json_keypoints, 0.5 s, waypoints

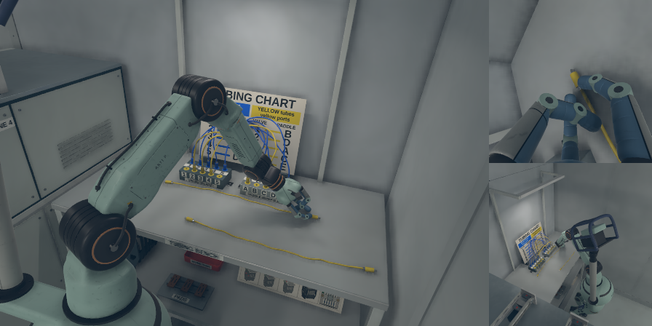R 478 -418 32, 17 -75 -64, -14 62 -77, 29, tips 0 29 102, 17 10 146, -16 9 147. Base. Camera -447 -423 712, 84 22 -49, 28 -96 4
{"arm": {"points": [456.7, -328.1, 108.7, 481.1, -433.1, 50.6, 474.3, -402.8, 13.3], "thumb": [0.0, 28.6, 102.0], "index": [17.0, 9.9, 146.3], "middle": [-16.3, 9.1, 146.7]}, "base": [0.0, 0.0, 0.000]}

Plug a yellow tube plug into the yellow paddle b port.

{"arm": {"points": [457.2, -332.7, 91.4, 481.9, -437.9, 33.7, 475.0, -407.3, -4.1], "thumb": [0.0, 28.5, 102.1], "index": [15.8, 11.0, 147.2], "middle": [-17.1, 11.9, 146.8]}, "base": [-0.1, 0.1, 0.000]}
